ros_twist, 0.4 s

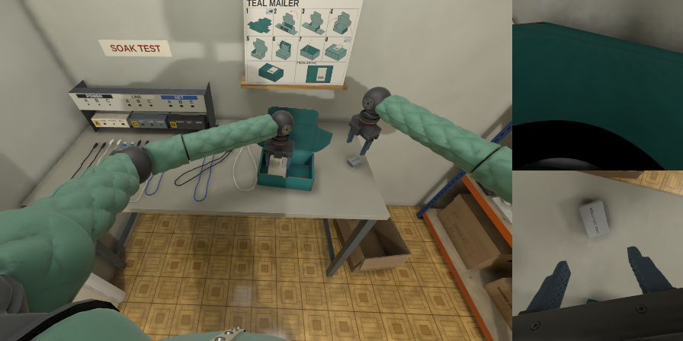R 895 -264 113, 0 0 -100, -84 -54 0, 72. L 799 43 44, -3 -1 -100, 1 -100 0, 74. Base. Head 10 48. Camera 146 12 737, 65 12 -75, 18 -98 0

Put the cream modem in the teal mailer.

right_twist: {linear: {x: -0.001, y: 0.000, z: 0.001}, angular: {x: 0.00, y: 0.00, z: 0.00}}
right_gripper: {position: 0.072}
left_twist: {linear: {x: -0.001, y: -0.001, z: -0.040}, angular: {x: 0.00, y: -0.01, z: 0.00}}
left_gripper: {position: 0.089}
cmd_vel: {linear: {x: 0.000, y: 0.000}, angular: {z: 0.000}}
head: {pan: 0.00, tilt: 0.00}
